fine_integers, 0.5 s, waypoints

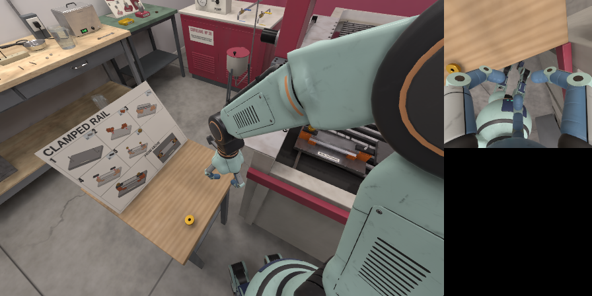R 329 116 977, 1 -1 -100, -7 -100 1, 46, tips 0 -31 132, 27 16 133, -27 15 132. Base. Head -12 52. Camera 46 194 1512, 60 -13 -79, -21 -98 0
32949,11574,97692,31309,-1163,102,4601,0,-3124,13221,2674,1583,13270,-2659,1536,13226,0,0,0,-2093,9065

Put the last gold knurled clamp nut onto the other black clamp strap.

24441,25021,96117,30606,7350,28,4614,0,-3136,13221,2678,1593,13262,-2585,1549,13232,-6,-4,0,-2093,9044
